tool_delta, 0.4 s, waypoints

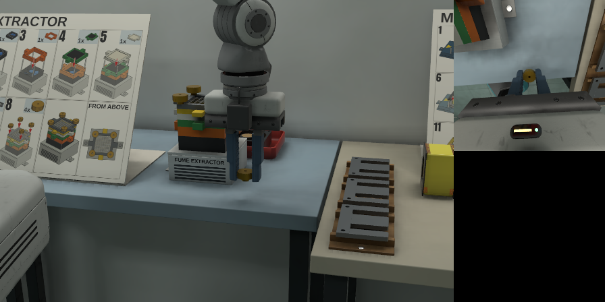R 24 295 845, 0 100 0, 97 0 -26, 23. Base. Camera 1141, 0 30 96, 100 1 0

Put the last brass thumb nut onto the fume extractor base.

R501500459500500462477 B500500500
